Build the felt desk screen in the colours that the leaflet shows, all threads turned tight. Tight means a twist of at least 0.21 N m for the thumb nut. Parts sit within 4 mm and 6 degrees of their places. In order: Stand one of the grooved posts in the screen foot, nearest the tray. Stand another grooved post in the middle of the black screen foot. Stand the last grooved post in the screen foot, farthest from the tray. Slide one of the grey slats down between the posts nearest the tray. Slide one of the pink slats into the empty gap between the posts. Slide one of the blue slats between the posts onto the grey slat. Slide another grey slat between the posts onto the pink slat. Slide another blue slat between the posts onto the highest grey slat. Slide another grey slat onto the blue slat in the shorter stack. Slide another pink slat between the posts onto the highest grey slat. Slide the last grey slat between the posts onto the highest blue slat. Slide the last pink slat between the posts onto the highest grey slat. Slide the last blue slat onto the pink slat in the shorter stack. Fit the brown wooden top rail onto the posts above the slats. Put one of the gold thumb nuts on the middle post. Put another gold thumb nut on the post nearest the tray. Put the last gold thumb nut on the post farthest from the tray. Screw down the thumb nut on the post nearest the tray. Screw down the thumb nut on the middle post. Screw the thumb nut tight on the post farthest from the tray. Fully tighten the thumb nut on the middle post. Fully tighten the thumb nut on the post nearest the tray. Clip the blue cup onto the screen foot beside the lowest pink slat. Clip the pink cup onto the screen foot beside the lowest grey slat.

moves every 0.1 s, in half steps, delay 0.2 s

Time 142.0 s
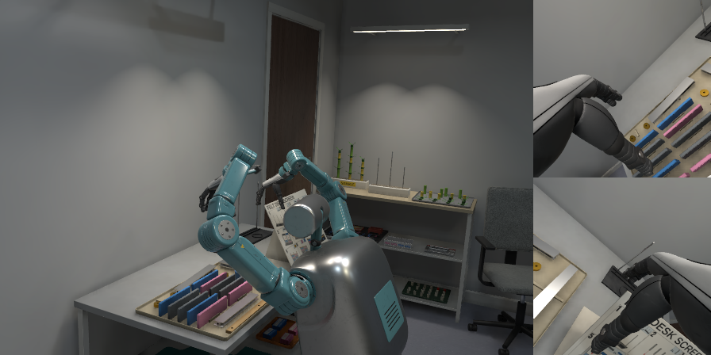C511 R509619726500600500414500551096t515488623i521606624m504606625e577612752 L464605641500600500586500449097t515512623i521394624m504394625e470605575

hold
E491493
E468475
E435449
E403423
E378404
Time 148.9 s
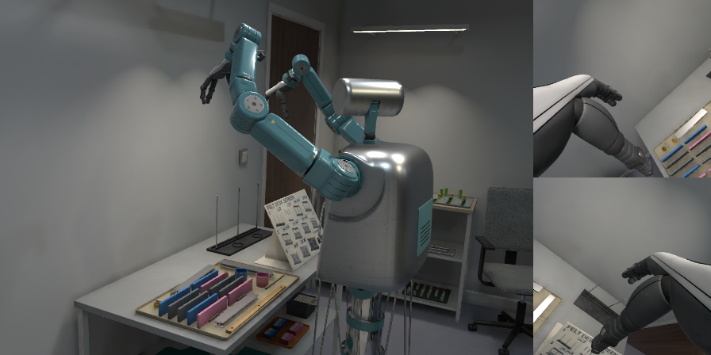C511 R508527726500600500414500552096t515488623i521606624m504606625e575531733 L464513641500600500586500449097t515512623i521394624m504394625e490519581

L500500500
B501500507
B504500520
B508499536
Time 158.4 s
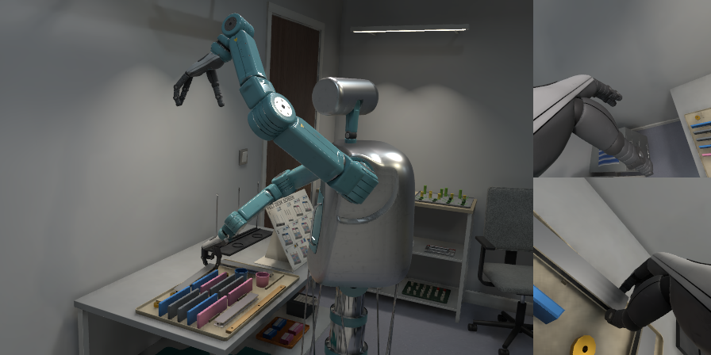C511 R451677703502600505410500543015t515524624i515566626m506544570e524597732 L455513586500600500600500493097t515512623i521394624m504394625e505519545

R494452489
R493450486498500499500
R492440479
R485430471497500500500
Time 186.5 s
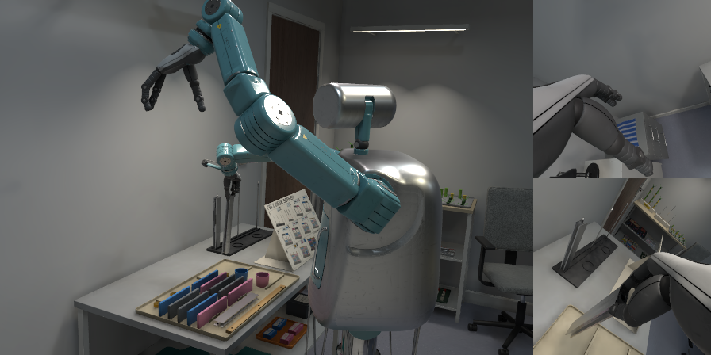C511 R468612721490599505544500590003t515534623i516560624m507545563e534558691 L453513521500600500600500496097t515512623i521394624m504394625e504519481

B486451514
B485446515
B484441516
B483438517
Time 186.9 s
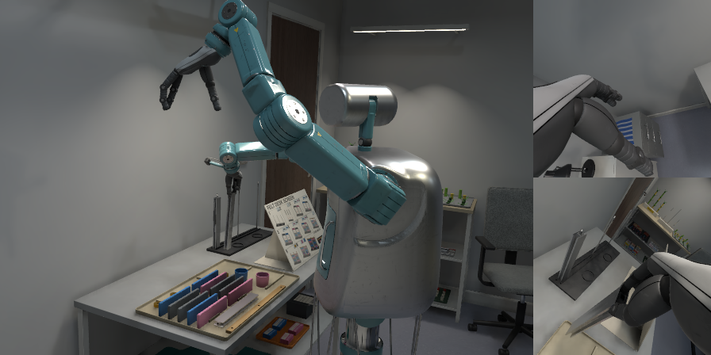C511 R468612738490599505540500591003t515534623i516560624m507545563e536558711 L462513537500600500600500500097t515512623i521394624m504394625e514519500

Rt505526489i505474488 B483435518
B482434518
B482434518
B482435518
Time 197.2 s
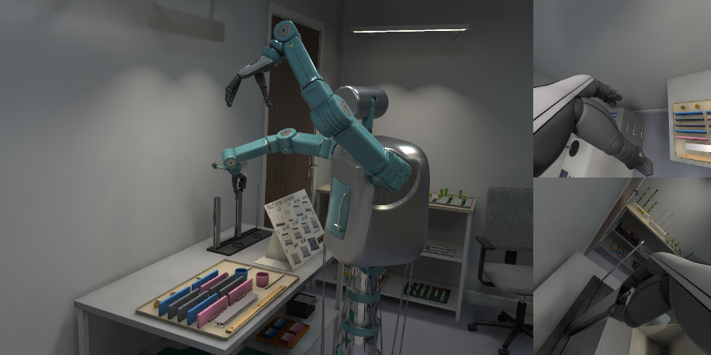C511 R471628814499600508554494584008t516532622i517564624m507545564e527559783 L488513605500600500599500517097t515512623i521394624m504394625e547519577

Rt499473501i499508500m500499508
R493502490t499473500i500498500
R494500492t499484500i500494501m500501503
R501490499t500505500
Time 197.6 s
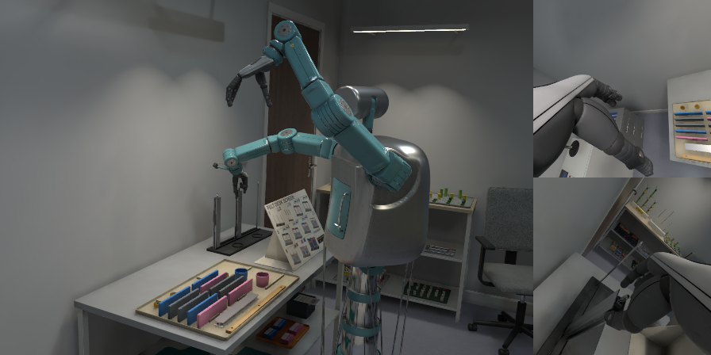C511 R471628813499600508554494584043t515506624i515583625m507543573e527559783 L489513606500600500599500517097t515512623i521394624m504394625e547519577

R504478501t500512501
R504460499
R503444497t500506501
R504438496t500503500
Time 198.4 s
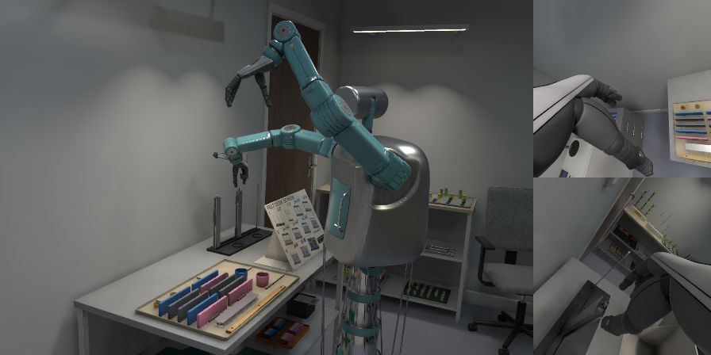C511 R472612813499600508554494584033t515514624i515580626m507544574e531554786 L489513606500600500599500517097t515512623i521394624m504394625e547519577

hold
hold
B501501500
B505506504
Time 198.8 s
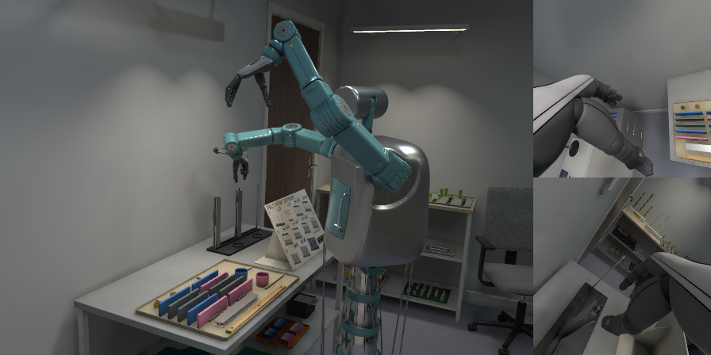C511 R472610813499600508554494584033t515514624i515580626m507544574e531553786 L488513605500600500599500517097t515512623i521394624m504394625e547519577

B513515511
B522526519
B530535525
B535542529
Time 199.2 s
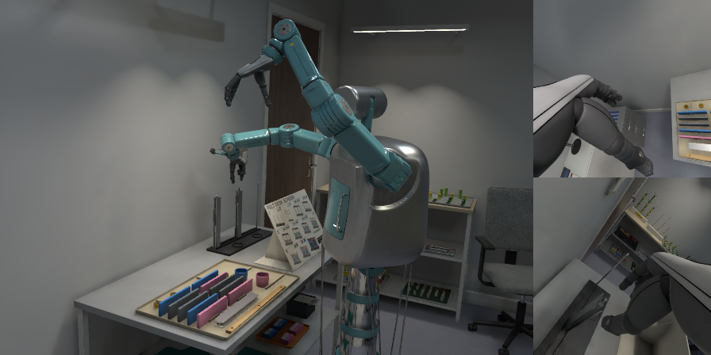C511 R462610799499600508550494586033t515514624i515580626m507544574e524553777 L486513593500600500598500521097t515512623i521394624m504394625e545519568

B537545532
B537545532
B535542530
B531537526
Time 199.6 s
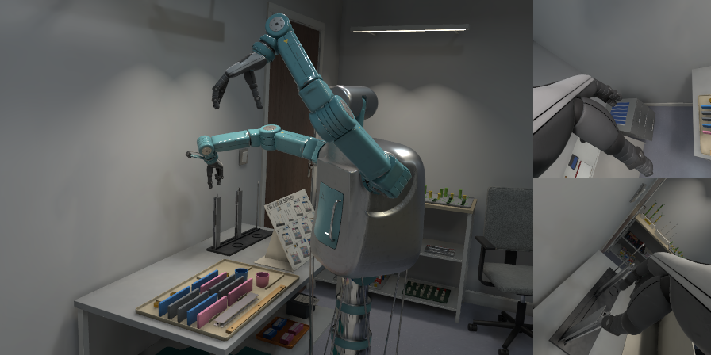C511 R437610762498600508542494591033t515514624i515580626m507544574e501553748 L481513559500600500595500530097t515512623i521394624m504394625e543519542

B524528520
B515518513
B506508506
hold
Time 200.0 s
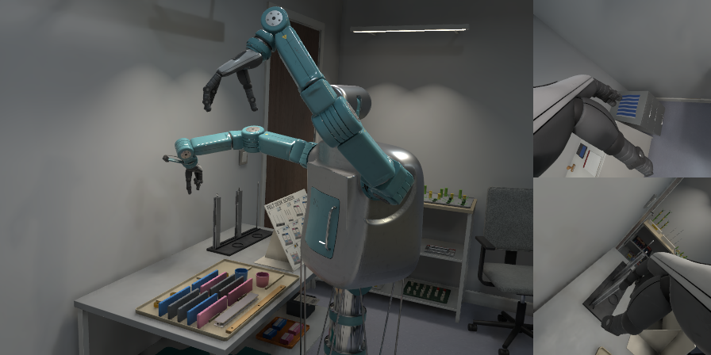C511 R425610740498600508537493593033t515514624i515580626m507544574e488553726 L480513539500600501594499535097t515512623i521394624m504394625e543519523

hold
hold
hold
hold
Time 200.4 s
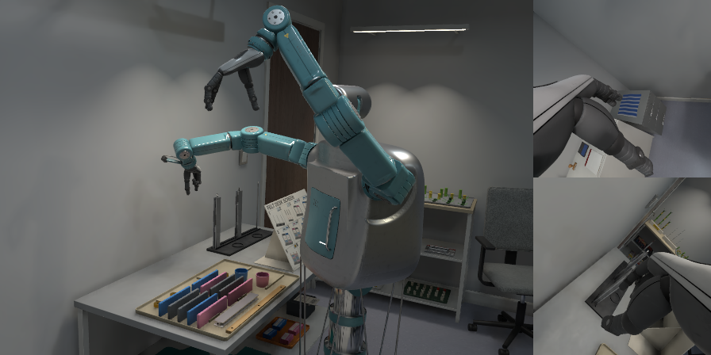C511 R425610741498600508537494593033t515514624i515580626m507544574e488553726 L481513540500600500594500535097t515512623i521394624m504394625e543519523

hold
hold
hold
hold
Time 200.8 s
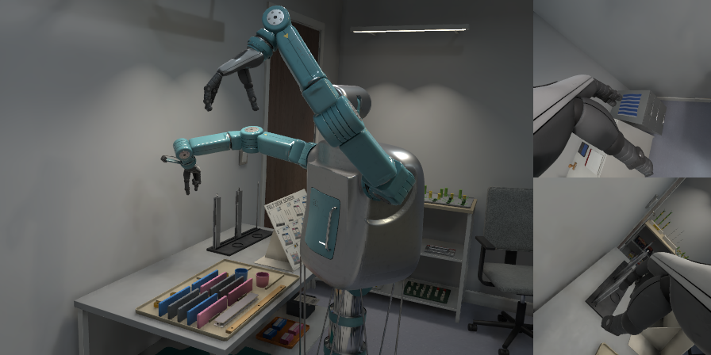C511 R425610740498600508536494593033t515514624i515580626m507544574e488553726 L481513540500600500594500535097t515512623i521394624m504394625e543519523

hold
R499502496499498498500
R498504489497492495500
R495506482494486492500
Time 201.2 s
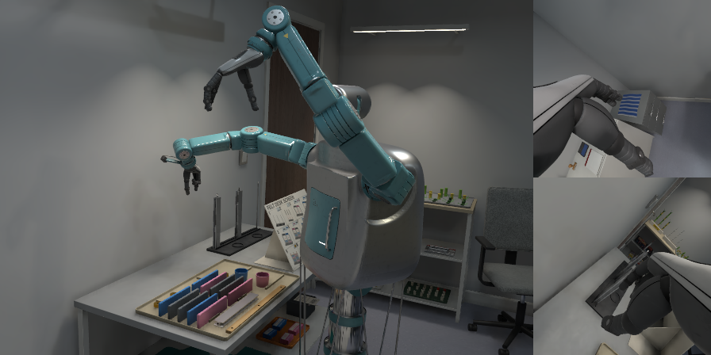C511 R425610740498600507535494593033t515514624i515580626m507544574e488553726 L481513540500600500594500535097t515512623i521394624m504394625e543519523

R494510473492478488500
R492512464490472485500
R491516455489466481500
R491518448487462477500
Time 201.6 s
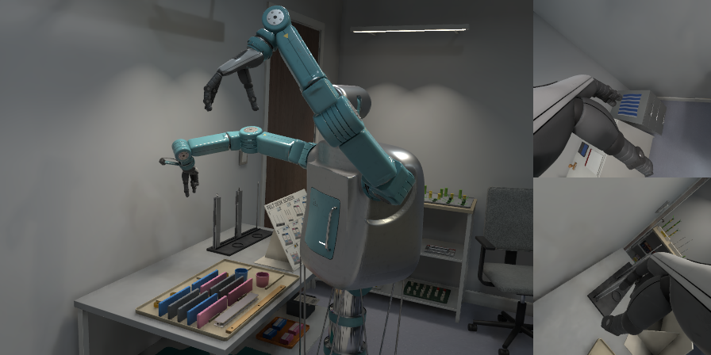C511 R424612734506600502521497598033t515514624i515580626m507544574e487553724 L481513540500600500594500535097t515512623i521394624m504394625e543519523

R493520440485456474500
R493522432481448472500
R495526426479442469500
R499528421479438466500
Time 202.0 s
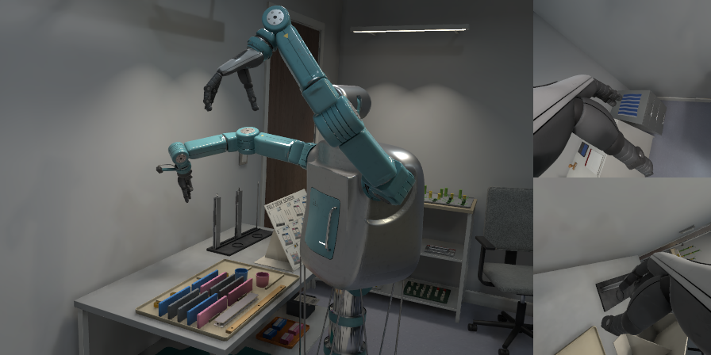C511 R423617719527596496484509598033t515514624i515580626m507544574e483554719 L481513540500600500594500535097t515512623i521394624m504394625e543519523

R503528416479432466500
R508530412478428464500
R512532407477424463500e482506464
R517534404474420462500e480510460
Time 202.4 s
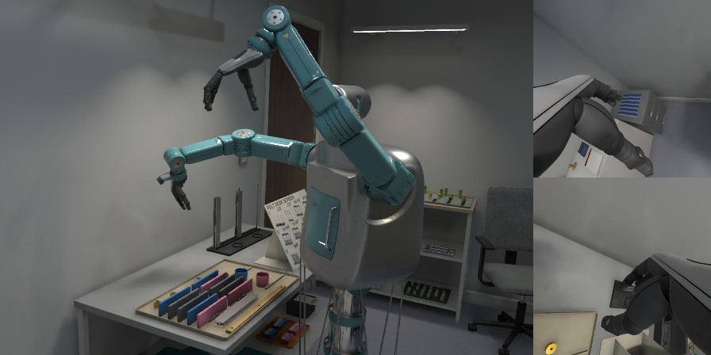C511 R425623701553585503444533576033t515514624i515580626m507544574e479556713 L481513540500600500594500535097t515512623i521394624m504394625e543519523

R519534404474416462500e483514461
R525536405472412463500e483516461
R529536405472410463500e485520460
R532536405471408464500e486520459
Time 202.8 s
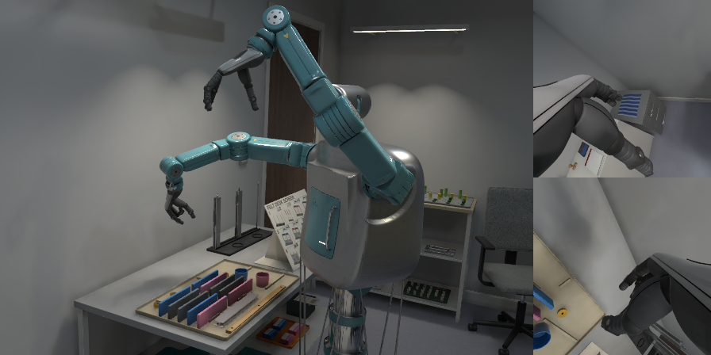C511 R431630682566571527425561523033t515514624i515580626m507544574e475559704 L481513540500600500594500535097t515512623i521394624m504394625e543519523

R532536405470408467500e488522457
R535538406467408469500e489522456
R539538408466408472500e491524458
R540538410466410475500e493524458
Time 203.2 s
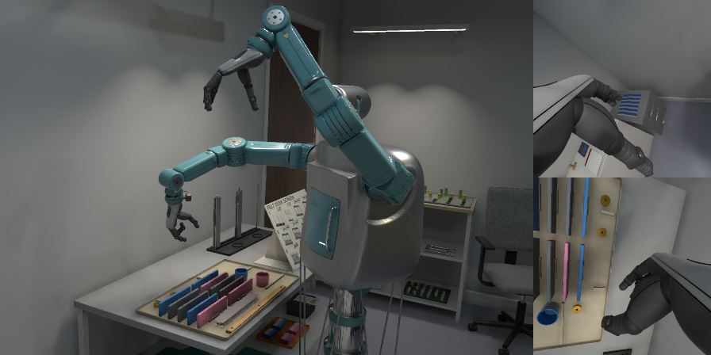C511 R436637665556565551443575468033t515514624i515580626m507544574e472564695 L481513540500600500594500535097t515512623i521394624m504394625e543519523

R543540410464412476500e495526457
R544536409464414479500e496528459
R546534411463418482500e498530458
R548534414462422483500e500528461
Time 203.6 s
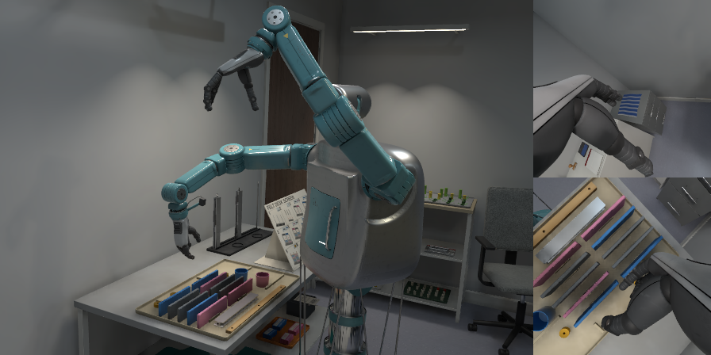C511 R444645646530572563492567427033t515514624i515580626m507544574e471569685 L481513540500600500594500535097t515512623i521394624m504394625e543519523

R547532417461426485500e501526463
R547528420463430489500e503526462
R546524422463436492500e505524468
R547522427463442492500e505524472
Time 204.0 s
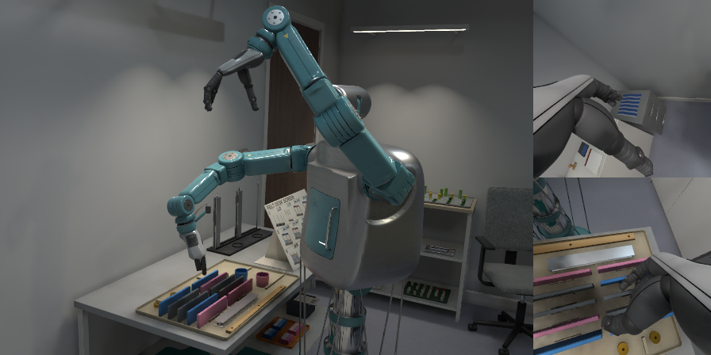C511 R454652627506586551542544421033t515514624i515580626m507544574e472575677 L481513540500600500594500535097t515512623i521394624m504394625e543519523

R547518434466448492500e505522472
R543514439469452494500e506518474
R538512445471458496500e506516477
R535512452473466496500e505516479
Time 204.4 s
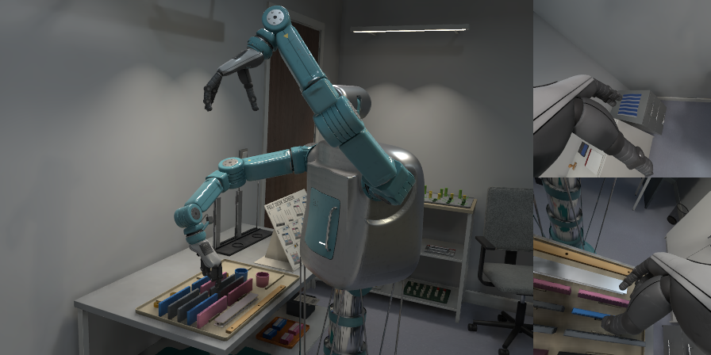C511 R464657610494597525576521438033t515514624i515580626m507544574e473579671 L481513540500600500594500535097t515512623i521394624m504394625e543519523

R531506460477472499500
R526504468482476498500
R520504476484482499500
R513502484490488500500
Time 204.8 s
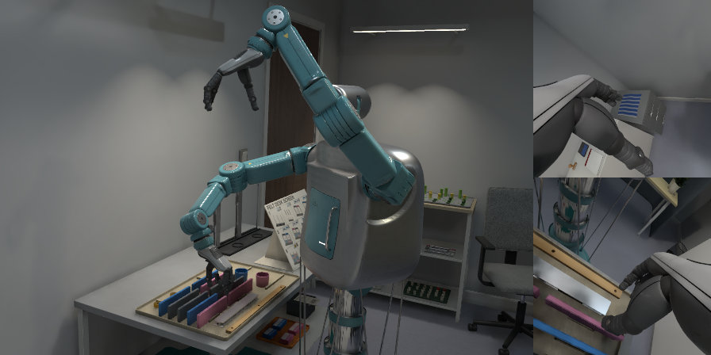C511 R470658602492599509586512451033t515514624i515580626m507544574e474582667 L481513540500600500594500535097t515512623i521394624m504394625e543519523

R506500491494494499500
R502502496
hold
R500500500
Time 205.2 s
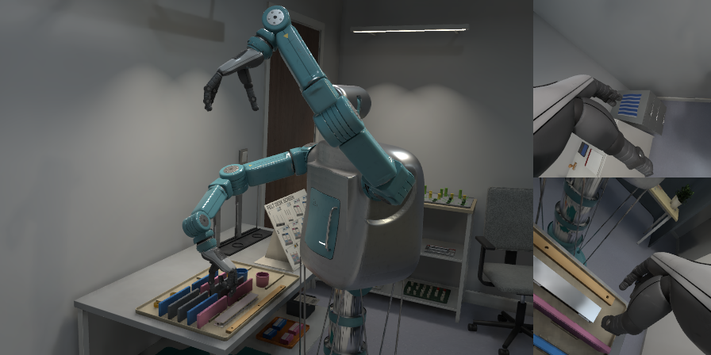C511 R471659599493600504589508455033t515514624i515580626m507544574e474584667 L481513540500600500594500535097t515512623i521394624m504394625e543519523

hold
R500502500t500503500i500496500
R500514500t500504500i500495500e501500494
R500528500t500504500
R500546500t500504500i500495499
R500558500t501513498i501487497m500500497
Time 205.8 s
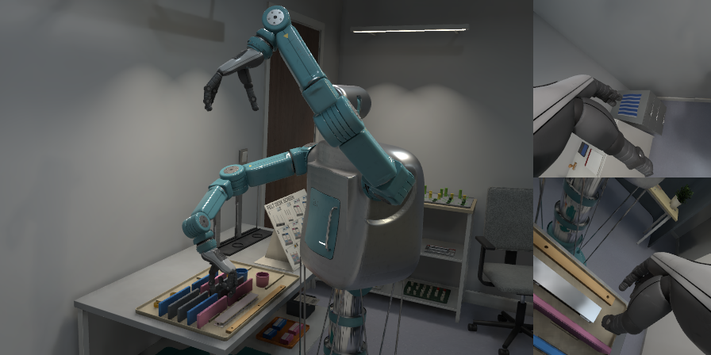C511 R471661599492600504589509455028t515517624i515576626m507544574e475584665 L481513540500600500594500535097t515512623i521394624m504394625e543519523

R500550500t500502500i500497500m499500500
R500532500t500498501i500503501
R500516500t499494501m500500502
hold
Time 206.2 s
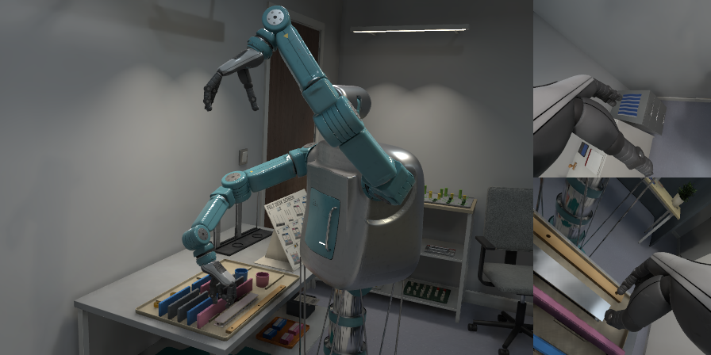C511 R471672599493600504589508455020t515522624i516571625m506544573e478591662 L481513540500600500594500535097t515512623i521394624m504394625e543519523

hold
hold
R498508501
R498520501
R500530500498500501500
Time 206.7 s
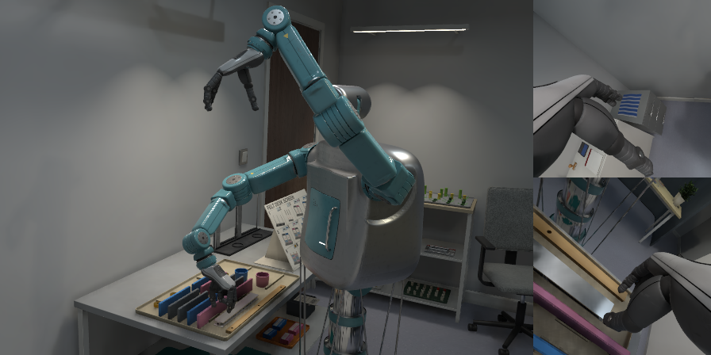C511 R471673599493600504589509455025t515519624i516574626m506544574e478592662 L481513540500600500594500535097t515512623i521394624m504394625e543519523

R501534502
R501532502
R500528500
R500524500
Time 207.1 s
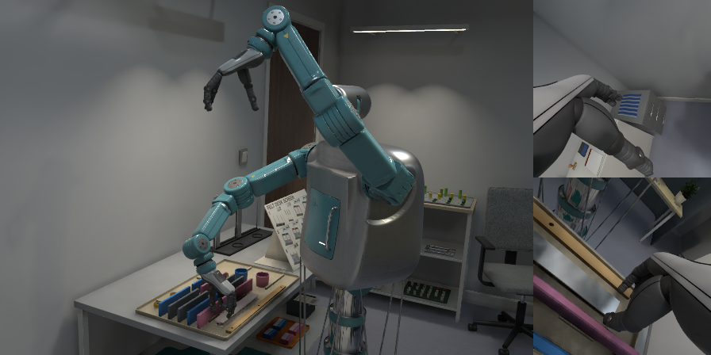C511 R471680600492600503589508455025t515519624i516574626m506544574e481596660 L481513540500600500594500535097t515512623i521394624m504394625e543519523

R500520500501500502500
hold
hold
hold
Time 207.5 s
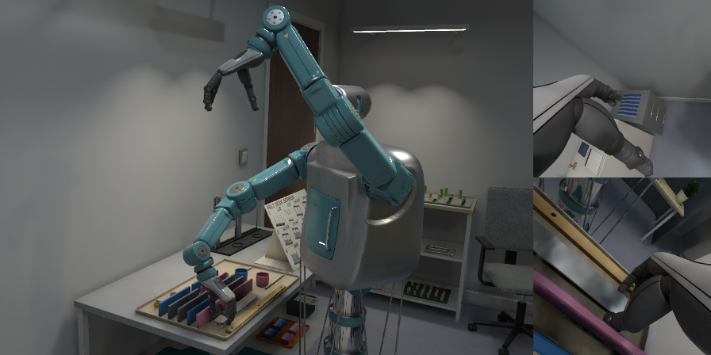C511 R471684600492600504589509455025t515519624i516574626m506544574e483598658 L481513540500600500594500535097t515512623i521394624m504394625e543519523

Rt500506500i499494500
hold
Rt500506500i500494500
Rt500505500i500493500
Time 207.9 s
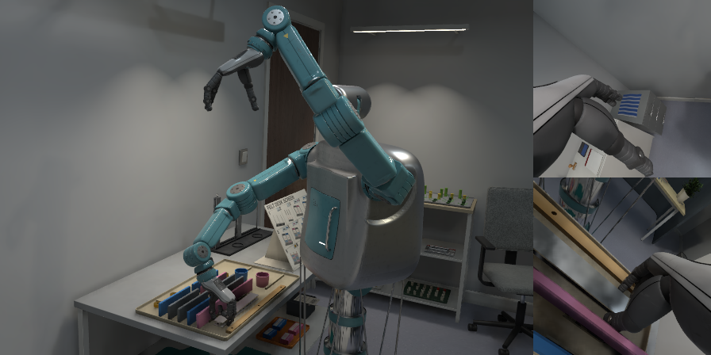C511 R471684600491600504589509455020t515522625i515570626m507544574e483598658 L481513540500600500594500535097t515512623i521394624m504394625e543519523

Rt500501499i500497499
Rt501504499i501494498m500500498
R500494500m500500497
R501482502t501507499i501494499e490484510
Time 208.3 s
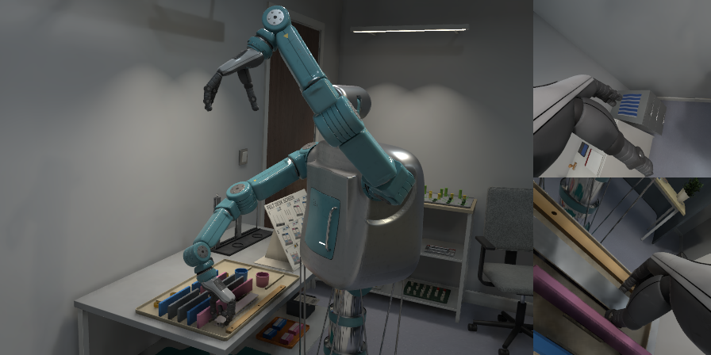C511 R471684600491600504589509455017t515523624i515568625m507544574e483598658 L481513540500600500594500535097t515512623i521394624m504394625e543519523

R502470506t500507499m500500497e482474520
R505460507
R503456508t500505499m500500497
R503454508
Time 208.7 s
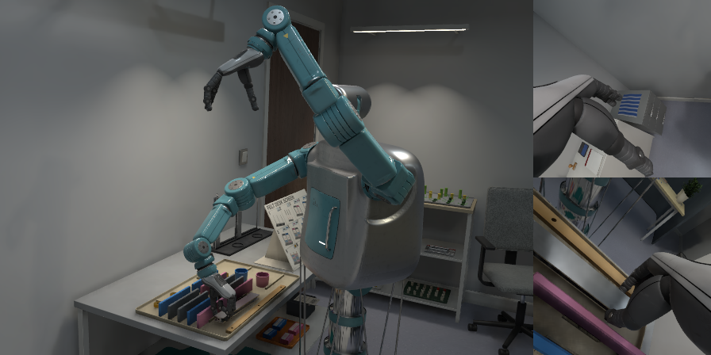C511 R472678600491600504589510455016t515524624i515567625m507544570e479594662 L481513540500600500594500535097t515512623i521394624m504394625e543519523

R505450511501500497500
R509442516
R514434524e479456544
R516428530501500497500e481450550
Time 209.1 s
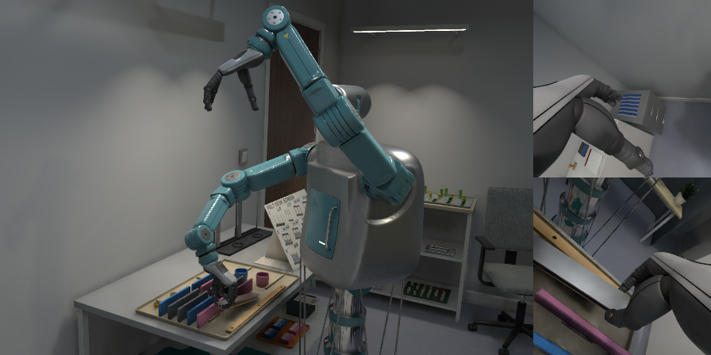C511 R473665603492600504589509455016t515524624i515567625m507544568e475588669 L481513540500600500594500535097t515512623i521394624m504394625e543519523

R519428538502500496500
R519430542502500496500
R523434547502500496500
R525438551501500494500
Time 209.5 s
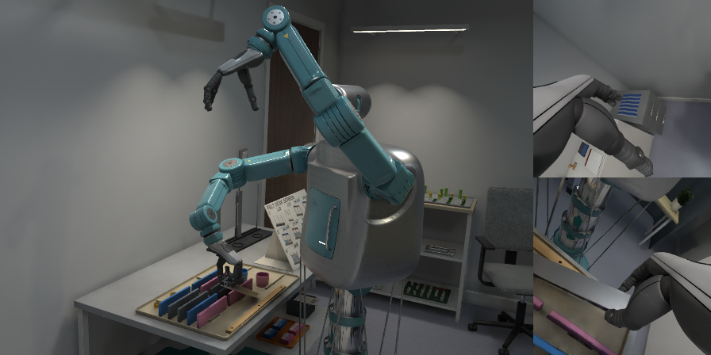C511 R477652610493600505589508455016t515524624i515567625m507544568e472578680 L481513540500600500594500535097t515512623i521394624m504394625e543519523

R528444556501500494500e501462558
R529448560504500495500e506466562
R530454562504500495500e511474563
R532460565503500493500e516478566
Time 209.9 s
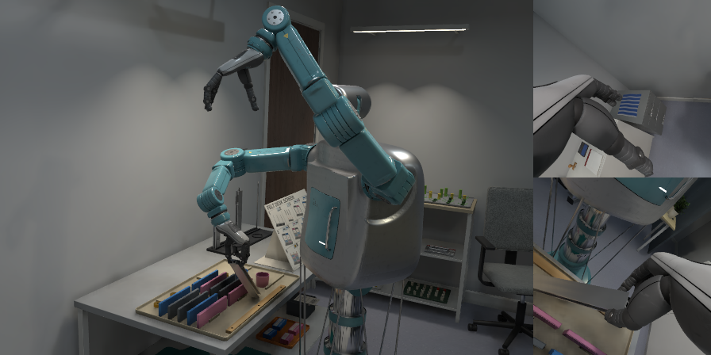C511 R484639624496600506589506455016t515524624i515567625m507544568e473570694 L481513540500600500594500535097t515512623i521394624m504394625e543519523

R535468568503500493500
R534474571504500492500
R534480571504500492500
R533486570504500492500
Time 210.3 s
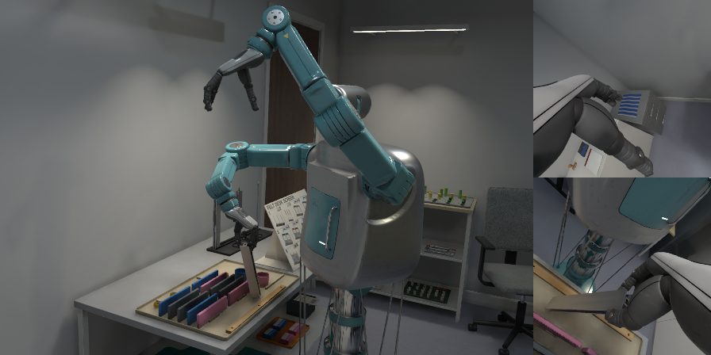C511 R491632639501600508589503455015t515525624i515567625m507544568e477566708 L481513540500600500594500535097t515512623i521394624m504394625e543519523

R529490560
R522494543502500496500
R513498525
R505498511
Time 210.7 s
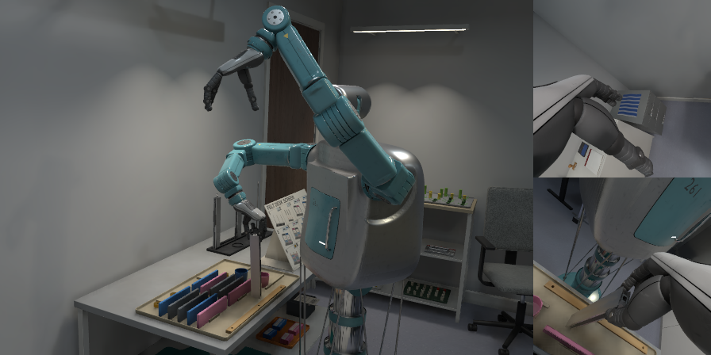C511 R497630650504599509589501455015t515525624i515566625m507544568e483566720 L481513540500600500594500535097t515512623i521394624m504394625e543519523

R501498502502498499500
hold
hold
Rt501511498i502489497m500500499
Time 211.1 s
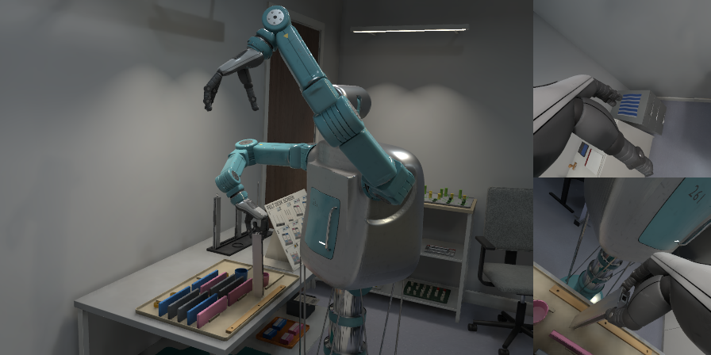C511 R497630651504599510590501455015t515525624i515566625m507544568e484566721 L481513540500600500594500535097t515512623i521394624m504394625e543519523

Rt502522494i503479493
Rt503530489i505471488m500500497
hold
Rt503526490i505475489m500500497
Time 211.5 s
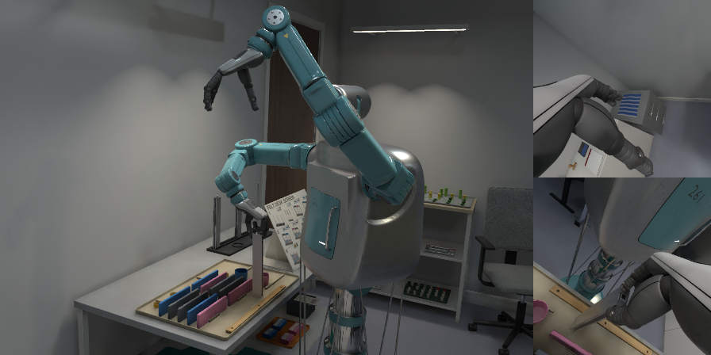C511 R497630651504599510590501455005t516532623i516559624m507544567e484566721 L481513540500600500594500535097t515512623i521394624m504394625e543519523

Rm500501498
Ri505475488m500501498
Rt503526490i505474488
hold
